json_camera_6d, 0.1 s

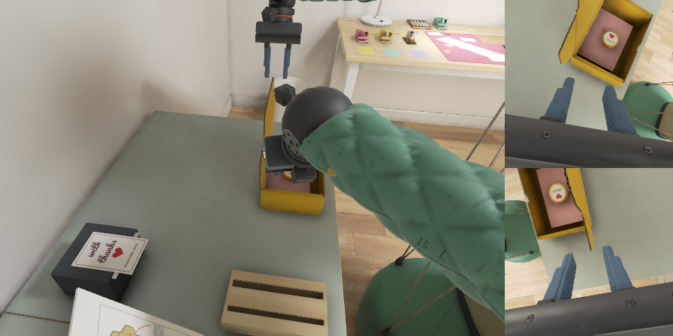R 62 -248 812, -4 92 38, -99 -9 12, 36. L 69 0 571, -5 25 97, 99 -9 7, 38. Base. Camera 1328, 2 -76 -65
{"right": {"position": [0.062, -0.248, 0.812], "rotation": [-0.151, 0.376, -0.914, -0.988, -0.092, 0.125], "gripper": 0.036}, "left": {"position": [0.069, 0.000, 0.571], "rotation": [-0.101, -0.964, 0.245, 0.994, -0.086, 0.070], "gripper": 0.038}, "base": [0.000, 0.000, 0.000]}

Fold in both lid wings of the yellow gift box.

{"right": {"position": [0.062, -0.248, 0.813], "rotation": [-0.151, 0.374, -0.915, -0.988, -0.092, 0.125], "gripper": 0.036}, "left": {"position": [0.034, -0.003, 0.576], "rotation": [0.036, -0.969, 0.243, 0.998, 0.024, -0.054], "gripper": 0.035}, "base": [0.000, 0.000, 0.000]}
